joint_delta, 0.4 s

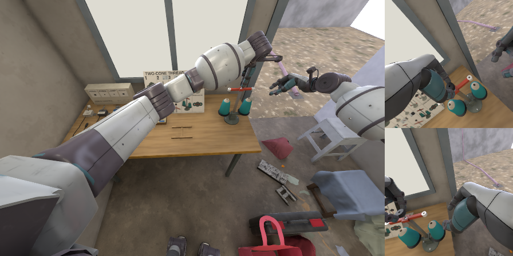R joints 66 53 -58 80 83 -38 40, 851 -300 281, 12 66 -74, 98 -17 0, 20, tips 21 30 153, 23 86 154, 8 54 93. L joints 77 5 -60 71 27 -86 56, 847 -127 312, 0 0 -100, -100 -7 0, 11, tips 22 -37 153, 24 -80 155, 9 -56 78. Torso joints 558. Base. Camera 116 15 753, 61 13 -78, 20 -98 0

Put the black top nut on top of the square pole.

R500500500500500500500501t500500500i500500500m500500500 L500499498495500504493489t501491498i501509497m500501501 B500500500
